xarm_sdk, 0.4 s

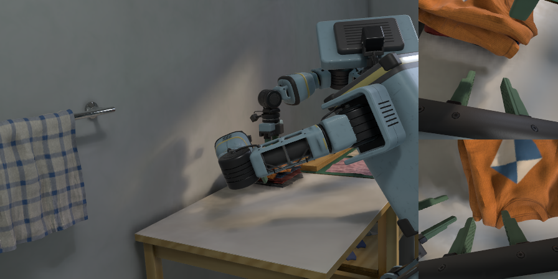R 548 -12 882, 0 0 -100, 15 -99 0, 45. L 545 88 807, 9 -64 -77, -99 -15 1, 45. Base. Camera -501 1437 1280, 68 -71 -18, -73 -68 -7
right.set_servo_cartesian([548.1, -11.9, 882.1, -179.9, 0.0, 8.6])
right.set_gripper_position(351)
left.set_servo_cartesian([545.0, 88.4, 807.0, 179.6, -40.0, -81.4])
left.set_gripper_position(347)
base.move(0.0, 0.0, 0.0)

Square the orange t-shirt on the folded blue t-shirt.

right.set_servo_cartesian([547.8, -9.8, 856.1, -179.8, -0.1, 8.6])
left.set_servo_cartesian([545.0, 88.5, 807.1, 179.6, -40.0, -81.4])
base.move(-0.1, 0.1, 0.0)
